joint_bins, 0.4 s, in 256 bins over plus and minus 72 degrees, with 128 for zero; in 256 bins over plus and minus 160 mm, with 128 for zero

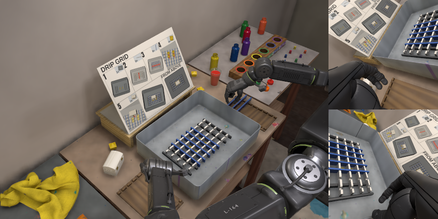R joints 28 54 -37 106 67 -56 -11, 502 -219 140, 1 5 -100, 73 68 4, 6, tips 12 26 105, 13 53 105, 5 36 62, -8 34 56, -18 33 50. L joints 98 79 -124 119 64 -31 22, 449 293 162, 0 0 -100, -87 49 0, 44, tips 12 -11 104, 20 -67 105, 5 -68 105, -8 -34 55, -18 -33 50. Torso joints 803. Base. Camera 14 691 1060, 50 -51 -70, -71 -70 0

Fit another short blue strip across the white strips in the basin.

118 136 135 129 113 132 157 19 128 128 128 128 128 128 128 128 128 128 128 128 128 128 128 128 128 128 128 128 128 128 139 128 128 128 128 128 128 128 128 128 128 128 128 128 128 128 128 128 128 128
